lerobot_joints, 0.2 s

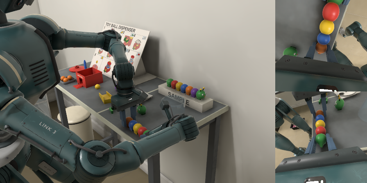R joints 54 18 -63 62 -68 88 -94, 438 -2 23, -52 66 -54, 79 62 1, 33. L joints 75 35 -94 115 -107 84 26, 369 99 22, 1 0 -100, -83 -56 -1, 34. Torso joints 363. Base. Camera 406 -790 574, 0 90 -43, 100 -3 -5
{"right_j1.pos": 54.3, "right_j2.pos": 18.3, "right_j3.pos": -63.3, "right_j4.pos": 62.5, "right_j5.pos": -68.5, "right_j6.pos": 87.9, "right_j7.pos": -94.4, "right_grip.pos": 30, "left_j1.pos": 74.8, "left_j2.pos": 35.1, "left_j3.pos": -94.1, "left_j4.pos": 115.5, "left_j5.pos": -107.4, "left_j6.pos": 83.8, "left_j7.pos": 25.7, "left_grip.pos": 31, "t1.pos": 363.2, "forward.pos": 0.0, "left.pos": 0.0, "turn_left.pos": 0.0}

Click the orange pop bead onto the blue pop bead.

{"right_j1.pos": 53.5, "right_j2.pos": 17.5, "right_j3.pos": -63.5, "right_j4.pos": 63.4, "right_j5.pos": -67.9, "right_j6.pos": 87.0, "right_j7.pos": -94.1, "right_grip.pos": 0, "left_j1.pos": 74.8, "left_j2.pos": 34.5, "left_j3.pos": -93.7, "left_j4.pos": 115.2, "left_j5.pos": -108.2, "left_j6.pos": 82.5, "left_j7.pos": 25.6, "left_grip.pos": 0, "t1.pos": 363.1, "forward.pos": -0.1, "left.pos": -0.1, "turn_left.pos": 0.0}
